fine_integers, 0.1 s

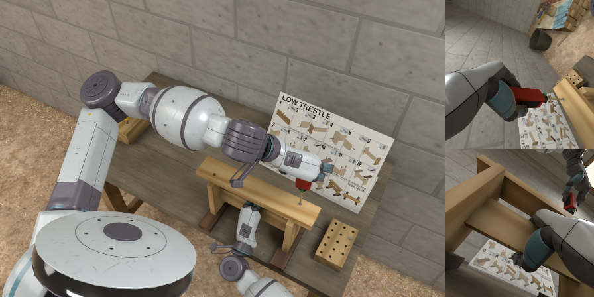R 660 1 100, 98 5 -19, 19 0 98, 23, tips 22 30 149, 31 80 151, 6 66 151. L 623 -143 402, 62 0 -78, -9 99 -7, 35, tips 22 -28 152, 28 -84 155, 6 -84 154. Base. Camera 7 -301 1222, 53 36 -77, 52 -85 -4
65988,130,10024,13286,13893,11528,2255,2227,3012,14935,3091,8008,15084,635,6605,15130,62319,-14273,40214,-1452,24628,-447,3514,2232,-2836,15240,2823,-8428,15504,593,-8352,15428,0,0,0

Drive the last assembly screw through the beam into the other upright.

65944,113,10011,13326,14013,11422,711,2564,7107,13537,2980,6574,14762,664,5952,14889,62289,-14394,40219,-2164,24546,-235,2029,1471,-6768,13931,2913,-5387,14359,736,-6516,14679,1,1,2
